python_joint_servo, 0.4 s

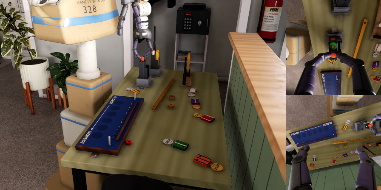R joints 130 10 -105 103 -73 37 93, 340 -109 333, 0 0 -100, 0 100 0, 126, tips 0 -74 146, 0 74 147. L joints 104 7 -111 122 -67 1 41, 273 111 147, 2 1 -100, 95 31 2, 8, tips 0 13 145, 0 -12 144. Torso joints 619. Base. Camera 920 -1023 533, -45 79 -42, 87 50 1
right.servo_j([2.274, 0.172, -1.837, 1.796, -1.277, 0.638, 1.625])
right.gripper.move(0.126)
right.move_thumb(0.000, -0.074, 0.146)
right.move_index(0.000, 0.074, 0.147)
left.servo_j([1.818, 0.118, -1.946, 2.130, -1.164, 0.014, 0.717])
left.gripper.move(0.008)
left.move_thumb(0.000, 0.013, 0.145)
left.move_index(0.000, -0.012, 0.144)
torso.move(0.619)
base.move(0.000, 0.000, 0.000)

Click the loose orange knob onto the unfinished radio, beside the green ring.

right.servo_j([2.277, 0.173, -1.835, 1.798, -1.278, 0.640, 1.627])
left.servo_j([1.829, 0.121, -1.935, 2.140, -1.170, 0.029, 0.727])
left.gripper.move(0.000)
left.move_thumb(0.000, -0.019, 0.126)
left.move_index(0.000, 0.031, 0.115)
